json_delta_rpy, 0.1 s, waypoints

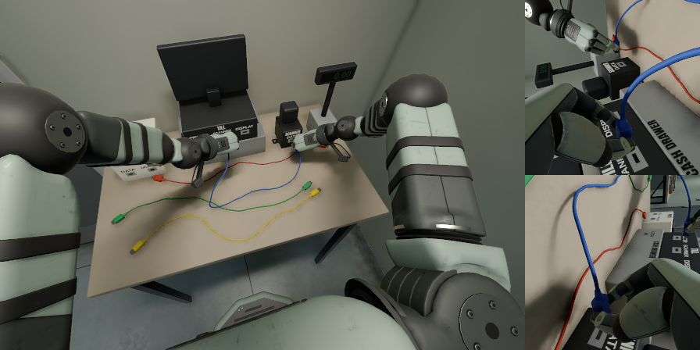R 584 -292 57, 55 -1 -83, 3 100 1, 4, tips 13 28 104, 13 52 105, 6 38 53, -8 36 47. L 591 -53 146, 72 -3 -70, 3 100 -1, 5, tips 13 -27 105, 14 -52 106, 6 -38 54, -8 -36 48. Base. Head -17 56. Camera 124 -23 665, 53 -16 -83, -29 -96 0

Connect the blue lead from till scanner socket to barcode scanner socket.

{"right": {"position": {"x": 12.2, "y": -2.1, "z": -6.7}, "grip": 0.00, "thumb": {"thumb_x": 0.6, "thumb_y": 12.1, "thumb_z": -4.0}, "index": {"index_x": 2.5, "index_y": -13.8, "index_z": -5.1}, "middle": {"middle_x": -0.1, "middle_y": -0.9, "middle_z": 0.9}, "ring": {"ring_x": 0.0, "ring_y": -0.7, "ring_z": 0.5}}, "left": {"position": {"x": 12.5, "y": 1.8, "z": -8.0}, "grip": 0.00, "thumb": {"thumb_x": 0.8, "thumb_y": -9.0, "thumb_z": -1.7}, "index": {"index_x": 0.2, "index_y": 9.2, "index_z": -2.1}, "middle": {"middle_x": -0.1, "middle_y": -0.1, "middle_z": -0.7}, "ring": {"ring_x": 0.0, "ring_y": -0.1, "ring_z": 0.0}}, "head": {"pan": 0.8, "tilt": -0.4}}
